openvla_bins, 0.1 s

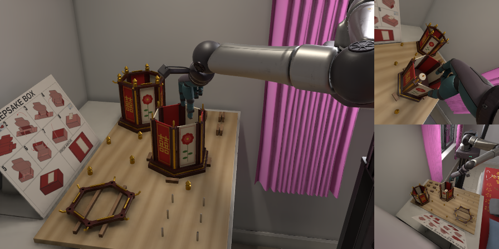R -1 -49 1021, -2 82 57, -28 -55 78, 35, tips 15 14 126, 15 83 128, 6 47 94, -10 40 66, -22 39 60. Base. Camera 696, 0 -88 -48

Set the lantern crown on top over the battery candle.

128 128 128 128 128 128 255 127 125 127 131 131 127 129 135 128 128 128 128 128 128 128 128 128 128
